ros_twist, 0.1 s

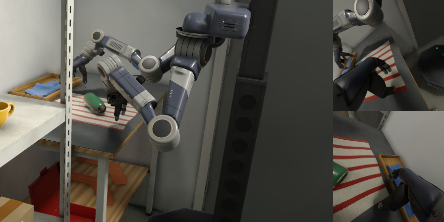R 644 -73 51, 1 1 -100, 75 66 2, 76, tips 15 1 124, 23 92 126, 6 93 125, -10 40 66, -21 39 59. L 338 167 50, 0 -1 -100, -13 99 -1, 43, tips 14 -18 124, 24 -76 126, 6 -76 125, -10 -40 66, -21 -39 60. Base. Camera -117 1441 569, 20 -92 -34, -96 -25 10

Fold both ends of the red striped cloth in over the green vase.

right_twist: {linear: {x: -0.004, y: 0.003, z: -0.046}, angular: {x: 0.00, y: 0.00, z: 0.00}}
right_gripper: {position: 0.055}
right_thumb: {thumb_x: 0.001, thumb_y: 0.038, thumb_z: 0.002}
right_index: {index_x: 0.000, index_y: -0.034, index_z: 0.000}
right_middle: {middle_x: 0.000, middle_y: -0.032, middle_z: 0.000}
right_ring: {ring_x: 0.000, ring_y: 0.000, ring_z: 0.000}
right_little: {little_x: 0.000, little_y: 0.000, little_z: 0.000}
left_twist: {linear: {x: -0.002, y: -0.005, z: -0.051}, angular: {x: -0.04, y: -0.11, z: -0.09}}
left_gripper: {position: 0.044}
left_thumb: {thumb_x: 0.000, thumb_y: 0.000, thumb_z: 0.000}
left_index: {index_x: 0.000, index_y: 0.000, index_z: 0.000}
left_middle: {middle_x: 0.000, middle_y: 0.000, middle_z: 0.000}
left_ring: {ring_x: 0.000, ring_y: 0.000, ring_z: 0.000}
left_little: {little_x: 0.000, little_y: 0.000, little_z: 0.000}
cmd_vel: {linear: {x: 0.000, y: 0.000}, angular: {z: 0.00}}
